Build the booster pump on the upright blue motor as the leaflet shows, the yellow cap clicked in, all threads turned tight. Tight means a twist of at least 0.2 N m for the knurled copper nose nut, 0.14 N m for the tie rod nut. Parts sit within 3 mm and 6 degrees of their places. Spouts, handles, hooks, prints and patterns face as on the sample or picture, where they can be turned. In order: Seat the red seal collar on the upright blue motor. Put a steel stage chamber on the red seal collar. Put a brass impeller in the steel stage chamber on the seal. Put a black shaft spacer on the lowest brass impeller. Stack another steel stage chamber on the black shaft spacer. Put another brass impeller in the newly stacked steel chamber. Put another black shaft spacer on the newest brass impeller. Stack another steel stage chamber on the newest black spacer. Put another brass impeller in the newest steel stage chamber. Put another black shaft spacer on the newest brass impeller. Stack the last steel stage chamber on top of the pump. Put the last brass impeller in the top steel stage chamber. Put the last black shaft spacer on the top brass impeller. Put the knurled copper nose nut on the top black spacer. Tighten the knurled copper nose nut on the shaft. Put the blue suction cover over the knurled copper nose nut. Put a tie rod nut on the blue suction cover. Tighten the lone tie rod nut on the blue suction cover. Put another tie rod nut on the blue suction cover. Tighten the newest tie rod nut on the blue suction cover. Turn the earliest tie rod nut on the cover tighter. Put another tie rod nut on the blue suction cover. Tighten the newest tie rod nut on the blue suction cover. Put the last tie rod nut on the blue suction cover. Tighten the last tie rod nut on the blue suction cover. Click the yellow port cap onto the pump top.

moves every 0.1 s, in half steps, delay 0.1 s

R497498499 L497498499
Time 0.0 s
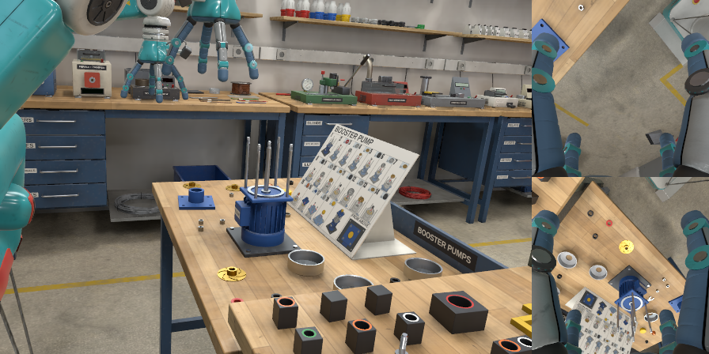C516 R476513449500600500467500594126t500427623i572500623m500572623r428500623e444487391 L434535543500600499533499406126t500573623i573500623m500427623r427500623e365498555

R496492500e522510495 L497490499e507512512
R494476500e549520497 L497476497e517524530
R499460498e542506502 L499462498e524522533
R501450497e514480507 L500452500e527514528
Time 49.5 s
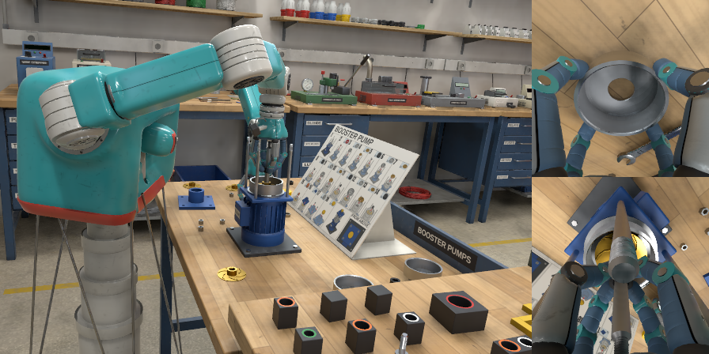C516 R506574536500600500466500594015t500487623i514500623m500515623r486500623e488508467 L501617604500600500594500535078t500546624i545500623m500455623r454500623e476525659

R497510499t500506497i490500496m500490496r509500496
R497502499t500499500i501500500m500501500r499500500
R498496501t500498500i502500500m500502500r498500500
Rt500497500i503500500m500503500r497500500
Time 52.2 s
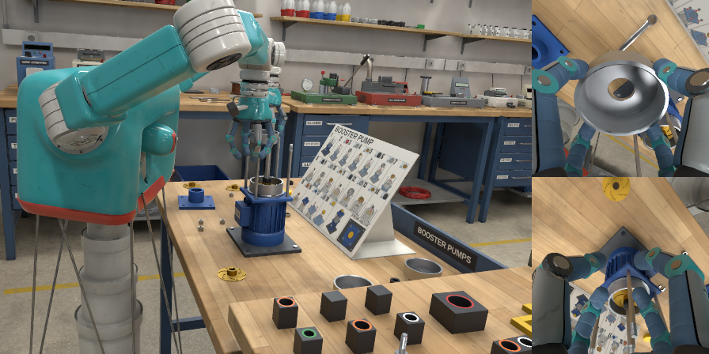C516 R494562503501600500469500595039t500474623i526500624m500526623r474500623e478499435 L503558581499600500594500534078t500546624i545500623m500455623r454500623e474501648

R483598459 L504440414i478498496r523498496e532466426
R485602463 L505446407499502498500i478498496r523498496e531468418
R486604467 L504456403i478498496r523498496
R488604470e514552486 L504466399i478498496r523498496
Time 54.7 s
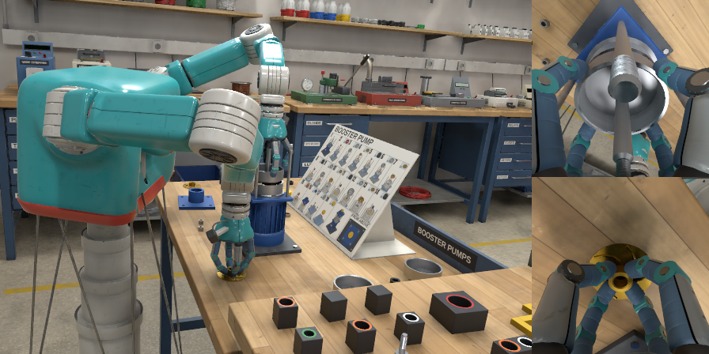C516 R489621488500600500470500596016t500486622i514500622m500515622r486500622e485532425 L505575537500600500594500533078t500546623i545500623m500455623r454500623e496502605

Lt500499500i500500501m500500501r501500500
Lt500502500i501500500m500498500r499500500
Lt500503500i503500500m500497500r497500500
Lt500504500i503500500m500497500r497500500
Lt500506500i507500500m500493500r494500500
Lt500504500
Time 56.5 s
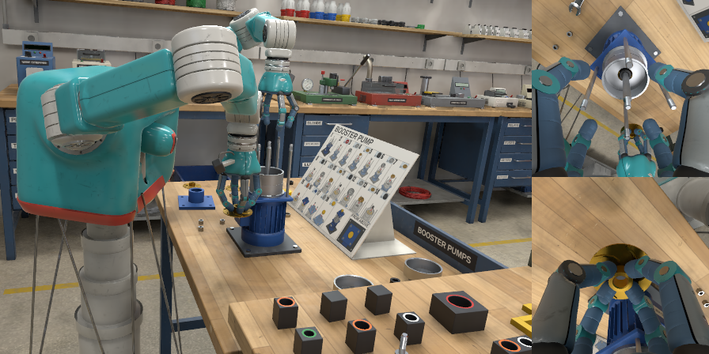C516 R490582492500600501470500595015t500486622i514500622m500515622r486500622e478510423 L508548548500600500595500533070t500541624i543500624m500457624r459500623e488492615

R513392536500498500500e489448531 L521518608t500488500i487500500m500512500r512500500
R514396546e497456540 L517524605t500487500i488500500m500512500r508500500
R518404553e503462550 L519528605502498499500t500494500i494500500m500506500r506500500
R522412564e507464564 L519532605t500496499i498500499m500503499r502500499
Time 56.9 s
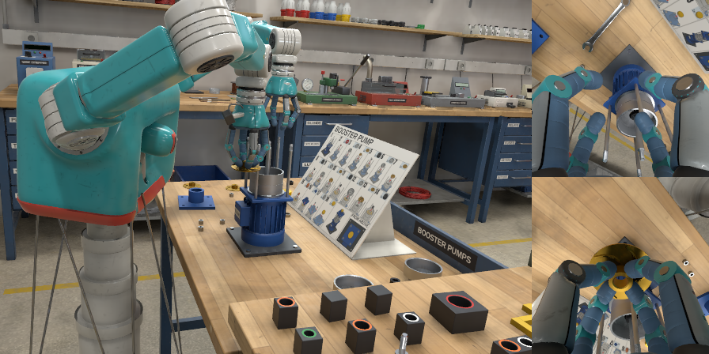C516 R493560500500600500469500595015t500486622i514500622m500515622r486500622e476499429 L512553572500600500594500533046t500529624i529500624m500471624r471500623e483497635

R524422574500498500500e511472575 L518536603t500494498i493500498m500507498r508500498
R527438586e517482588 L519538600t500497500i498500500m500502500r502500500
R530458596500498500500e519492598 L519540600t500496499i493500498m500507498r506500498
R534486599e518504603 L518542601t500501500i501500500m500499500r499500500
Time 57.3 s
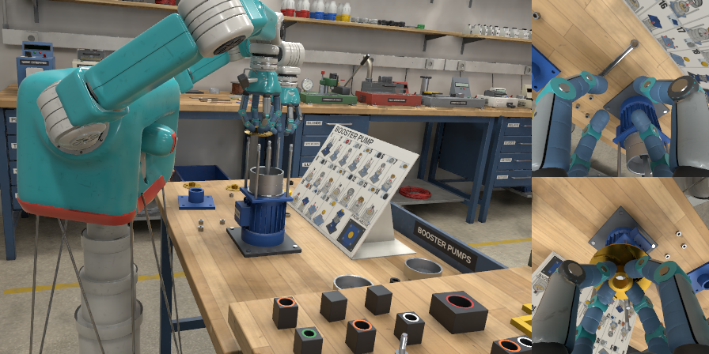C516 R500544520500600500468500595015t500486622i514500622m500515622r486500622e479493451 L517562596500600500594500533036t500525623i524500623m500476623r476500622e473505653

R532512593499498498500t500513492m500483491r517499491e516514597 L517544599t500501500i501500500m500499500r499500500
R521530567 L518546596i503500501r498500501
R511534537 L518546596
R505524513502500499500 L517548595r499500501
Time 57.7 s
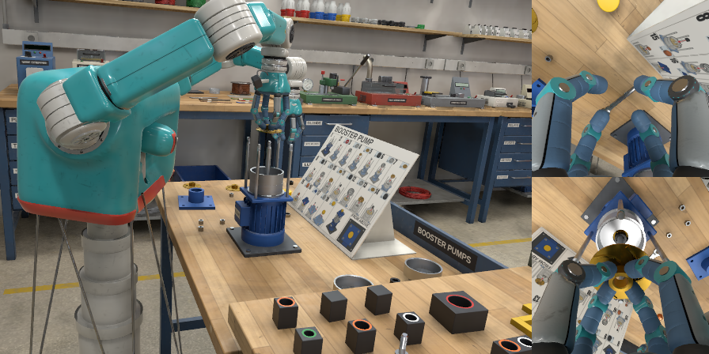C516 R505549535500600500467500594015t500486622i514500622m500515622r486500622e482495465 L521572615500600499594500534037t500526623i525500623m500475623r475500622e467510660

L517550595
L516554593
L516556593e489516511
L516558591
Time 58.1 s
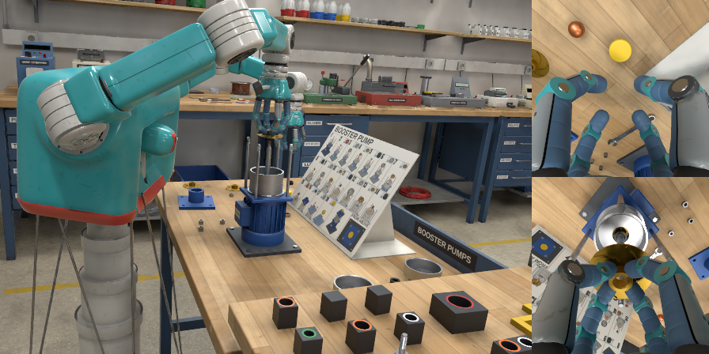C516 R505551536500600500467500594015t500486622i514500622m500515622r486500622e483497467 L526585638500600499594500534038t500526623i525500623m500475623r474500623e461516666

L515558589502500499500
L514562587
L515564585
L514566583
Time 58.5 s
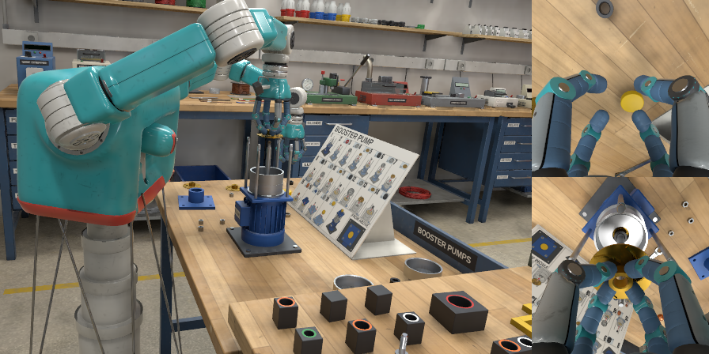C516 R505551536500600500467500594015t500486622i514500622m500515622r486500622e483497467 L529597655500600499594500534038t500526623i525500623m500475623r474500623e462520666

L512564577
L510554561
L507538543
L503518523
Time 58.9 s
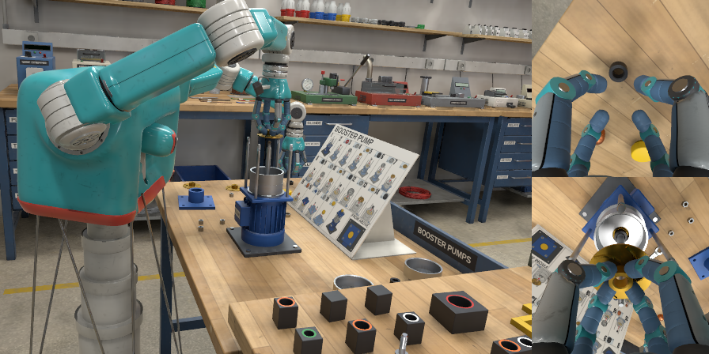C516 R506551536500600500467500594015t500486622i514500622m500515622r486500622e483497467 L532611670500600499594500534038t500526623i525500623m500475623r474500623e466527666

hold
hold
hold
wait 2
R496510502
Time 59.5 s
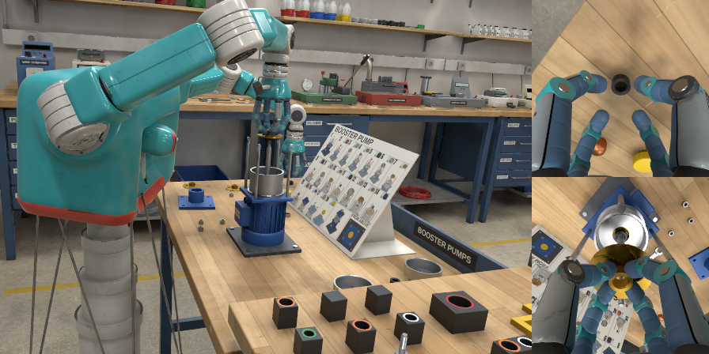C516 R506551536500600500467500594015t500486622i514500622m500515622r486500622e483497467 L533612672500600500594500534038t500526623i525500623m500475623r474500623e467529665

R496522502
R498524501
R497520499
R497522499
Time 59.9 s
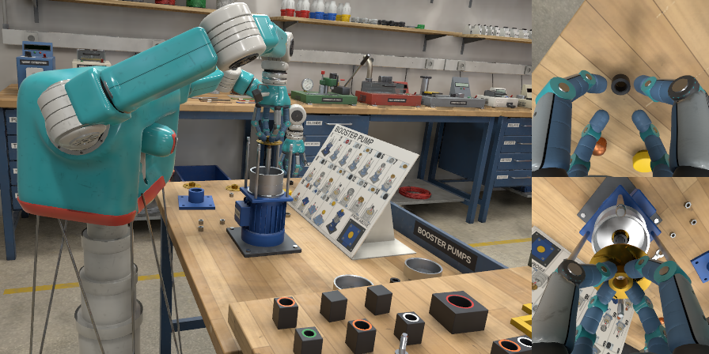C516 R505556536500600500467500594015t500486622i514500622m500515622r486500622e484499467 L533612672500600500594500534038t500526623i525500623m500475623r474500623e467529665

R498526501
R498542501e507512501
R497558499
R497562499
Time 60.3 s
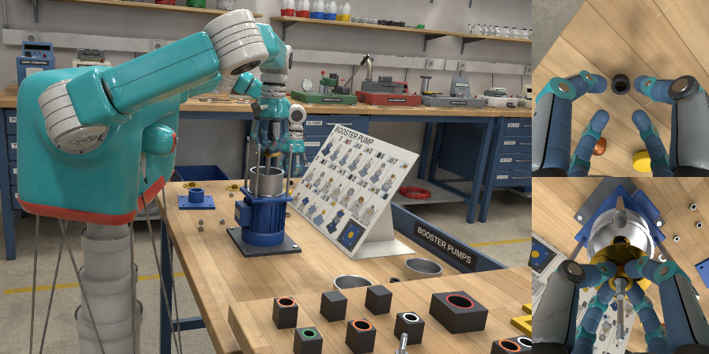C516 R505566536500600500467500594015t500486622i514500622m500515622r486500622e486503467 L533612672500600500594500534038t500526623i525500623m500475623r474500623e467529665

R498558501
R498542501
R497522499t500510495i487500494m500487494r513500494
R497506499t500503498i495500498m500495498r504500498
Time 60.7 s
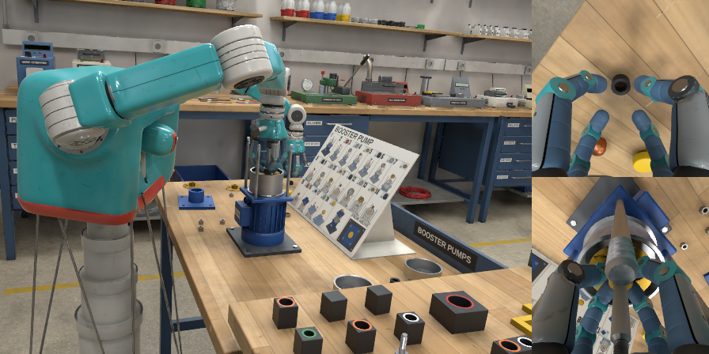C516 R505575536500600500467500594015t500486622i514500622m500515622r485500622e488508467 L533612672500600500594500534038t500526623i525500623m500475623r474500623e467529665

Rt500499500i501500500m500501500r499500500
Rt500498500i502500500m500502500r498500500
Rt500497500i503500500m500503500r497500500
Rt500496500i504500500m500504500r496500500
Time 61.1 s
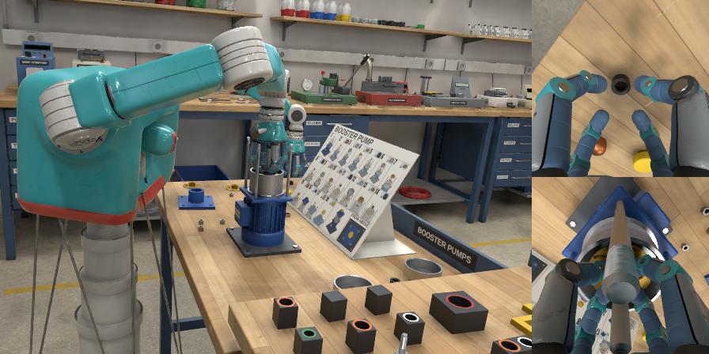C516 R505576536500600500467500594020t500484622i517500623m500517623r483500623e488508467 L533612672500600500594500534038t500526623i525500623m500475623r474500623e467529665

Rt500495500i505500500m500504500r495500500
Ri505500500m500504500
Rt500497500
L497498499
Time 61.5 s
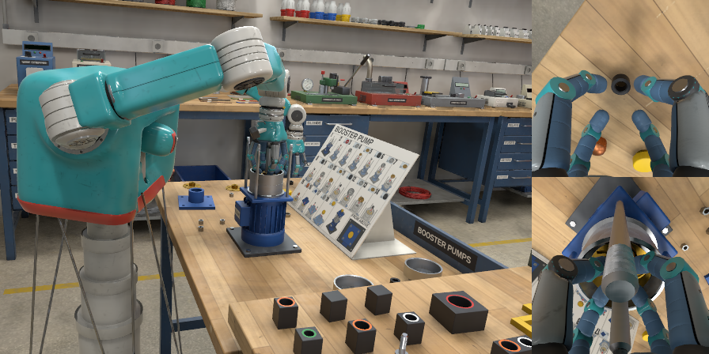C516 R505576536500600500467500594029t500479622i522500623m500521623r478500623e488508467 L533612672500600500594500534038t500526623i525500623m500475623r474500623e467529665

Rt500499501 L497502497501500502500
Rt500499501 L497506497
Rr499500500 L497508497
L497508499
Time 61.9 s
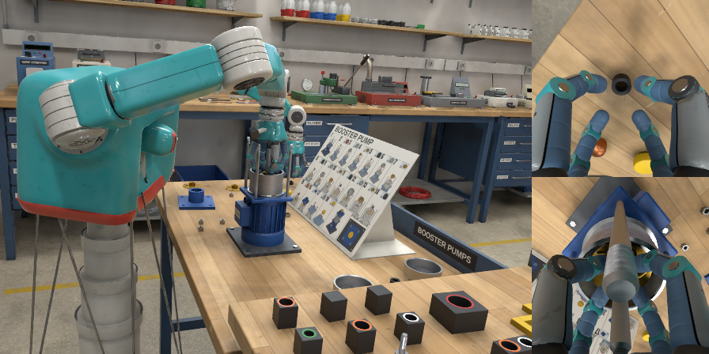C516 R505576536500600500467500594031t500477623i522500623m500522623r478500623e488508467 L532614672499600500594501534038t500526623i525500623m500475623r474500623e468529665

L499508498
L500506500
L498506501
L498506501
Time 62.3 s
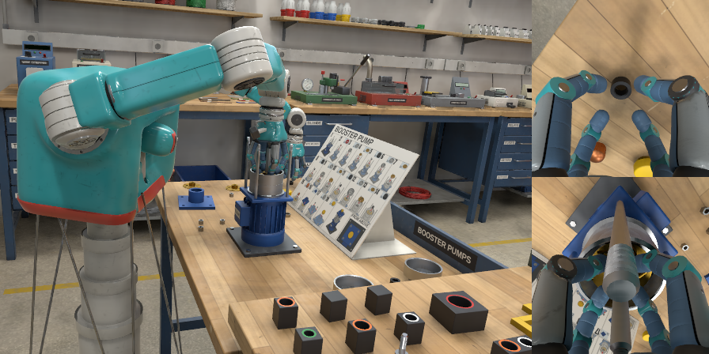C516 R505576536500600500467500594032t500477623i522500623m500522623r477500623e488508467 L532616671499600500594501534038t500526623i525500623m500475623r474500623e468531665

L498508501
L498508501
L497508499
L499506498
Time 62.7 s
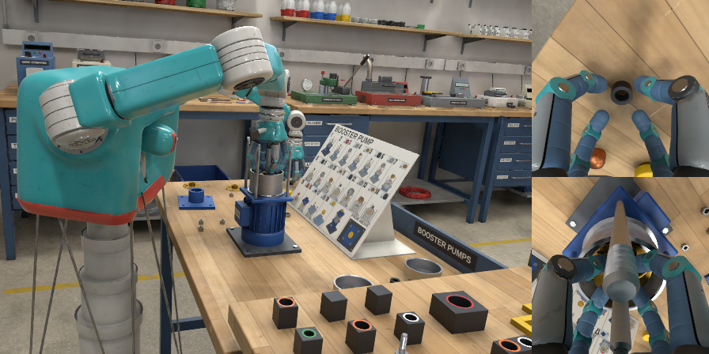C516 R505576536500600500467500594032t500477623i522500623m500522623r477500623e488508467 L532618671499600500594501534038t500526623i525500623m500475623r474500623e469532665

L500508500
L498508501
L497508499
L497506499
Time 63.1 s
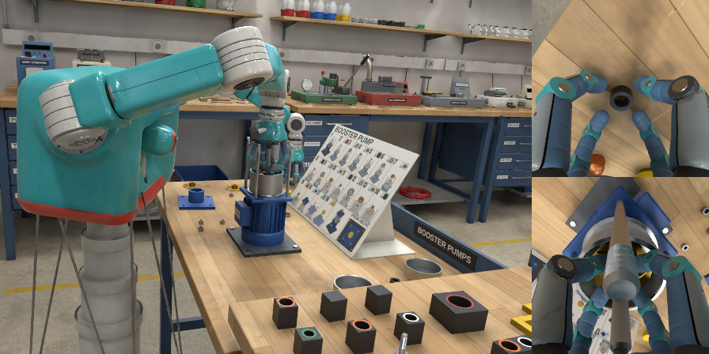C516 R505576536500600500467500594032t500477623i522500623m500522623r477500623e488508467 L532621671499600500594501534038t500526623i525500623m500475623r474500623e469533665

L498506501
L498496501
hold
hold
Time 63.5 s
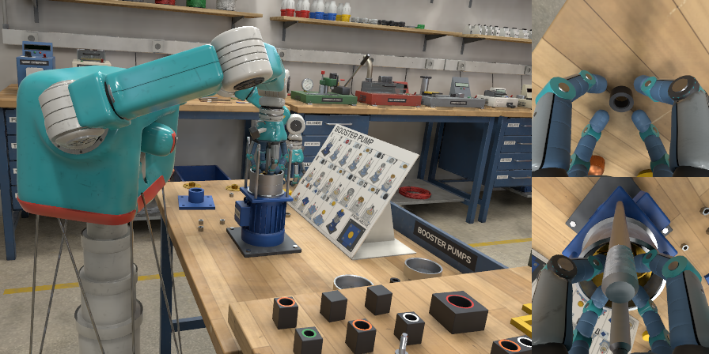C516 R505576536500600500467500594032t500477623i522500623m500522623r477500623e488508467 L532621671499600500594501534038t500526623i526500623m500475623r474500623e469533665

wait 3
Lt500497500i496500500m500503500r504500500
Lt500489500i488500500m500511500r512500500
Lt500489500r512500500
Lt500489500i488500500m500511500r512500500
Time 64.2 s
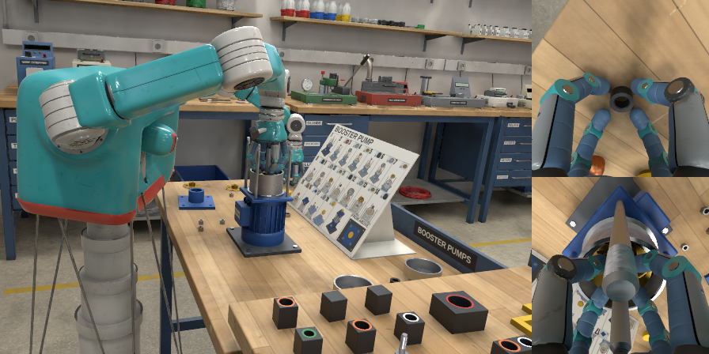C516 R505576536500600500467500594032t500477623i522500623m500522623r477500623e488508467 L532621671499600500594501534023t500518623i518500623m500482623r482500624e469533665

Lt500498499i495500498m500504499r505500498
Lt500494497i489500494m500510495r511500494
Lt500489493i482500489m500517490r518500489
Lt500488493i481500489m500518489r519500488
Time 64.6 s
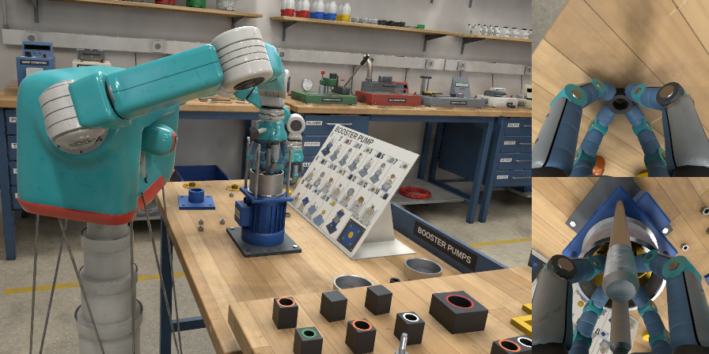C516 R505576536500600500467500594032t500477623i522500623m500522623r477500623e488508467 L532621671499600500594501534016t500515622i514500623m500485622r485500623e469533665

Li482500490
Lt500489494m500517491r518500490
hold
hold
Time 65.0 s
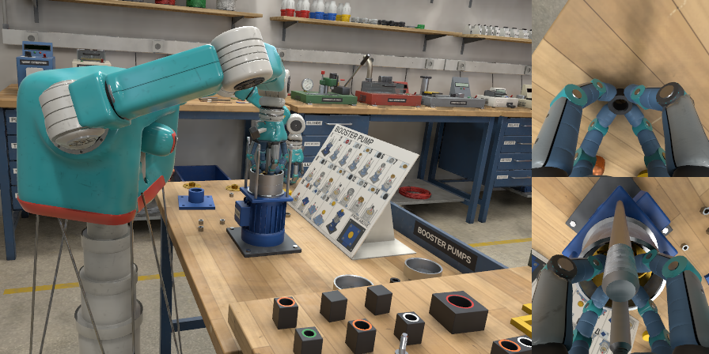C516 R505576536500600500467500594032t500477623i522500623m500522623r477500623e488508467 L532621671499600500594501534015t500514622i514500622m500486622r486500622e469533665

R498472501 L496478484
R498444501 L492458464
R497418499 L487442443
R498406496t500496500i505500501m500505501r496500501e480456498 L486436428
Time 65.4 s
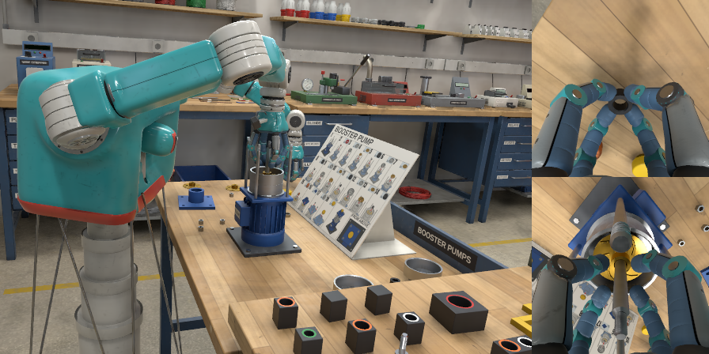C516 R505566536500600501467499594032t500477623i522500623m500522623r477500623e487504466 L531614664499600500594500534015t500514622i514500622m500486622r486500622e467528666

R510404487t500487500i513500501m500513501r487500501 L484434420
R519414473t500479500i521500500m500521500r479500500 L483436416
R537442448t500475500i526500500m500526500r474500500 L482436414
R552470427t500476499i526500499m500526499r474500499 L484438414
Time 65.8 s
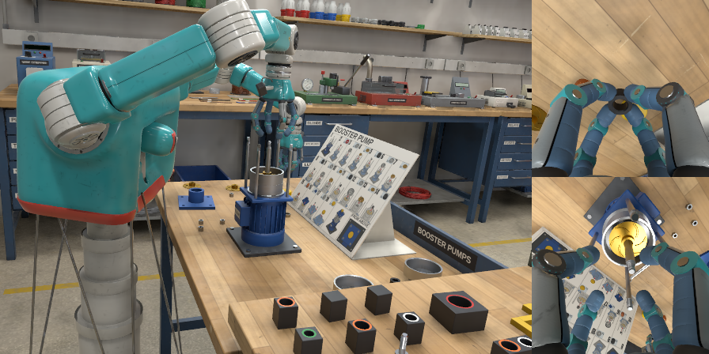C516 R508549532500600501467499594060t500462624i536500624m500536624r464500624e484498464 L528602648500600501594500534015t500514622i514500622m500486622r486500622e464522666

R557494418 L484440414497500499500
R559506417e503512449 L483440412
R557520418t500497500e502516452 L481440412
R556530421m500502500 L481442411e520474479
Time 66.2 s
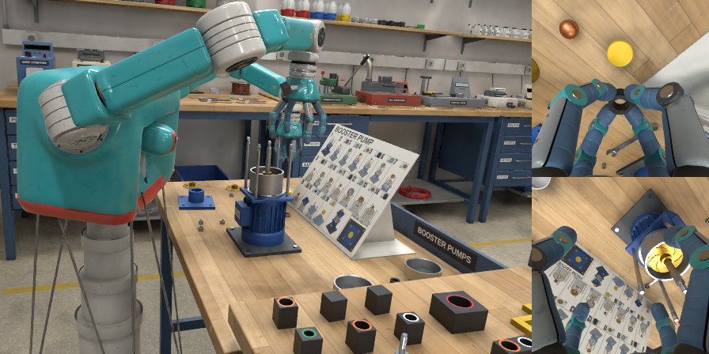C516 R521549514500600501467499594101t500443623i557500623m500557623r443500623e484500453 L524589630500600500594500534015t500514622i514500622m500486622r486500622e463518665

R553544424 L481442411
R551550429 L483442410
R546558434 L481444411
R543564437 L481446411
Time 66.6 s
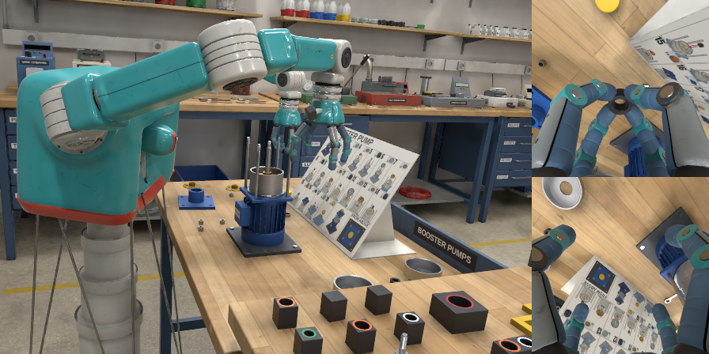C516 R535561496500600501467499594103t500442623i558500623m500558623r442500623e486509442 L520576608500600500594500533015t500514622i514500622m500486622r486500622e470511658

R540570440 L483446410
R538574445e508540482 L482446408e535468453
R534580451e508540488 L480446409e533466450
R531582455 L480448409e535468443
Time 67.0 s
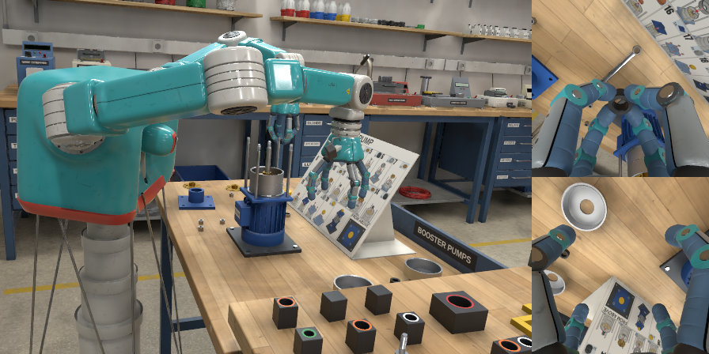C516 R543575485500600501467499594103t500442623i558500623m500558623r442500623e487516438 L516566590500600500594500533015t500514622i514500622m500486622r486500622e475506651

R528586458 L480450409e533470439
R527588461 L481452406e532470435
R522588465 L481454406e528470430
R520584470 L478456405e525470425
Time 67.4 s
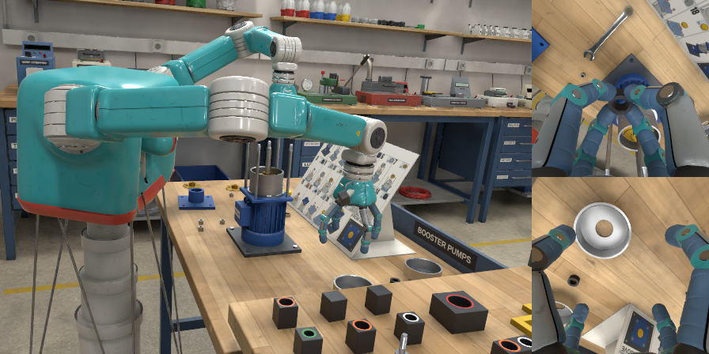C516 R549595476499600501467499594103t500442623i558500623m500558623r442500623e489527437 L512555570500600500594500533015t500514622i514500622m500486622r486500622e483499638

R514566477 L478460405e522474422
R509546485499500498500 L480464402e520476416
R505524491 L480476402e517482415
L479490407
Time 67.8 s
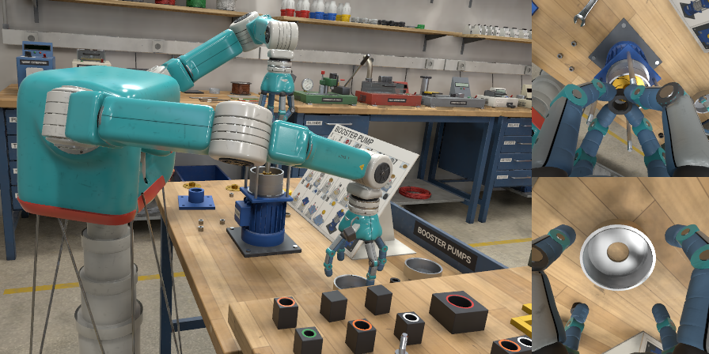C516 R552609471500600501467499594103t500442623i558500623m500558623r442500623e490537438 L508548549500600501594500533015t500514622i514500622m500486622r486500622e488493620

R498496501 L484512435
L490524465i482501489m500517490r517501491
L495520487
hold
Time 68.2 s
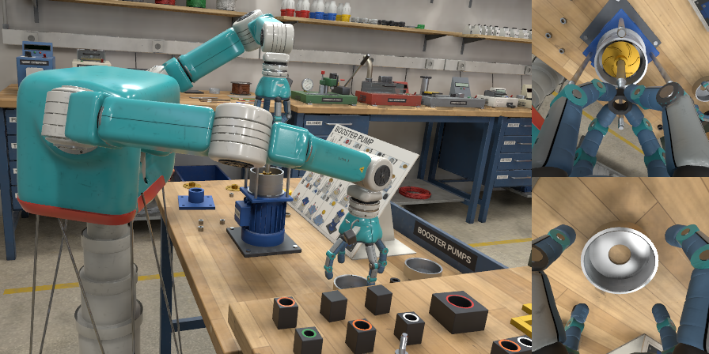C516 R552609471500600500467500594103t500442623i558500623m500558623r442500623e491537438 L505551537500600501594500533015t500514622i514500622m500486622r486500622e490493607

hold
hold
hold
R500520500 L500508500t500488494i481501489m500518489r519501489
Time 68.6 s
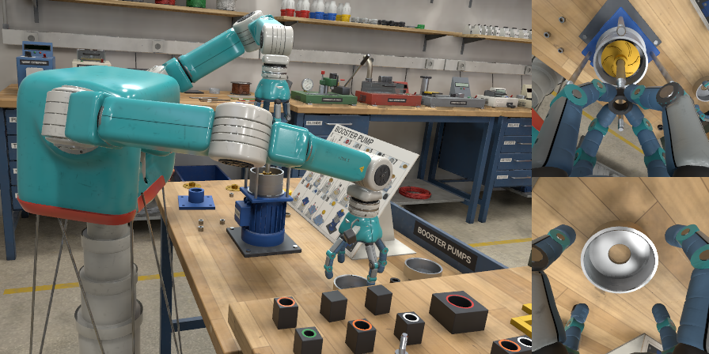C516 R552609471500600500467500594103t500442623i558500623m500558623r442500623e491537438 L505551537500600500594500533015t500514622i514500622m500486622r486500623e491493607

R499542498t500505500i495500500m500495500r505500500 L500520500498502501500t500487493i480501488m500520488r520501488
R498542501t500513500i487500500m500487500r513500500 L500524500i480501488r520501488
R500526500 L499522503i480501488r520501488
R498512501i487500500m500487500r513500500 L496520502
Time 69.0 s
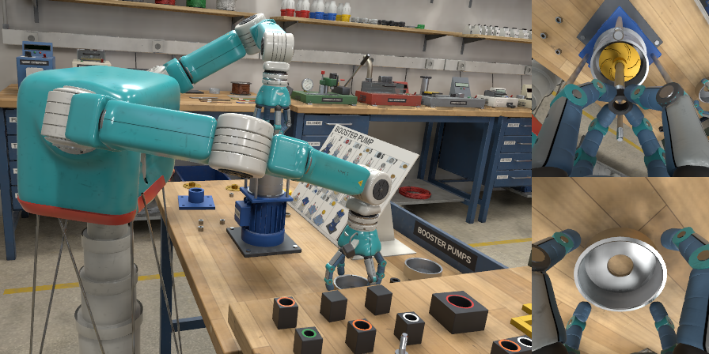C516 R553617471500600501467499594088t500450623i551500623m500551623r449500623e491542439 L506556537500600500595501533015t500514622i514500622m500486622r486500622e492495607

Rt500504500i495500500m500495500r505500500 L496522500
Rt500492500i498500500m500498500r502500500 L497536499
Rt500499500i489500499m500489499r511500499 L498550501
Rt500507500i479500497m500479497r521500497 L498556501
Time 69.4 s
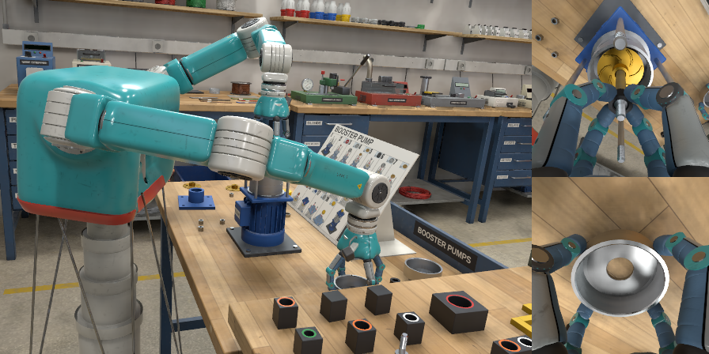C516 R553618471500600501467499594083t500449623i546500623m500546623r453500623e491543440 L506565537500600500595500533015t500514622i514500622m500486622r486500622e494499607

Rt500515499i474500495m500474495r527500495 L497552499
Rt500512499 L497536499
Ri474500495 L498516501
hold
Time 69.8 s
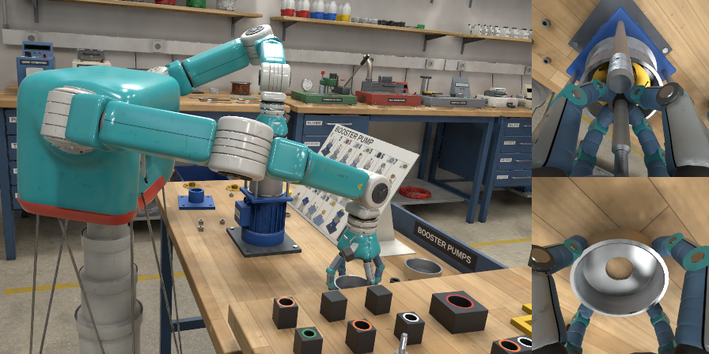C516 R553618471500600501467500594077t500454623i545500623m500544623r455500623e491543440 L506573537500600500594500533015t500514622i514500622m500486622r486500622e496502606

hold
L498500501
L498502501t500490495i484501492m500515492r516501492
Lt500497499i494500498m500505498r506500498
Lt500501500i501500500m500499500r499500500
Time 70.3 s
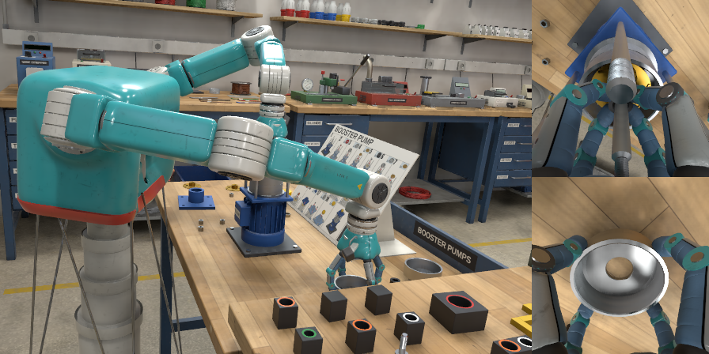C516 R553618471500600501467500594077t500454623i545500623m500544623r455500623e491543440 L506574537500600500594500533015t500514622i514500622m500486622r486500623e496503606

Lt500502500i502500500m500498500r498500500
Lt500503499i503500499m500497499r497500499
Lt500504500i504500500m500496500r496500500
L497496499t500505500i506500500m500495500r494500500
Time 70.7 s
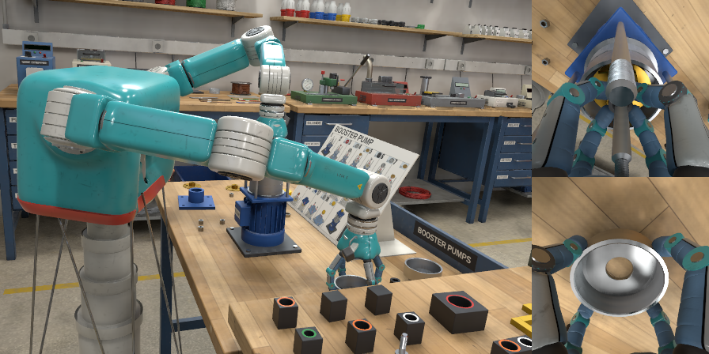C516 R553618471500600501467500594077t500454623i545500623m500544623r455500623e491543440 L506574537500600500594500533021t500517622i517500622m500483622r483500623e496503606

Lt500504501m500495501
Lt500503501
R498492501 L498492501
R498472501 L498470501
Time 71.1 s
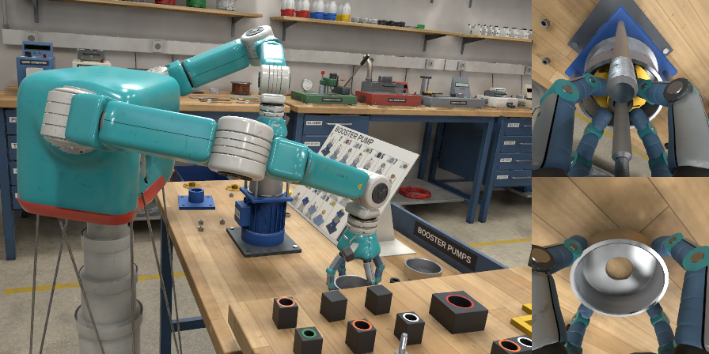C516 R553618471500600500467499594077t500454623i545500623m500544623r455500623e491543440 L506574537500600500594500533031t500522623i522500623m500478623r478500623e496503606

R496444502 L498442501
R494416507 L498412501
R491398510 L498398505t500504500i504500500m500496500r497500500
R486392519i474501495r526501495e495438493 L494406526502500499500
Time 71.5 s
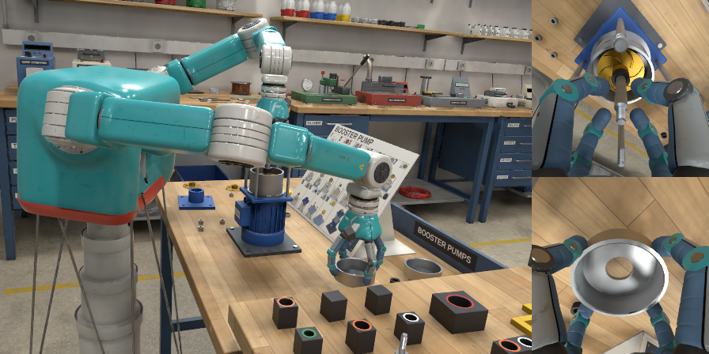C516 R552602473500600501467500594077t500454623i545500623m500544623r455500623e490534437 L506557537500600499595500533032t500523623i523500623m500477623r477500623e492496608

R481394523i474501495r526501495e492438497 L487426553r497500500
R478398531i474501495r526501495e493442503 L481462581500498500500
R474400537i474501495r526501495e492446506 L478496600
R468406543i474502495r526502495e491446510 L475522608
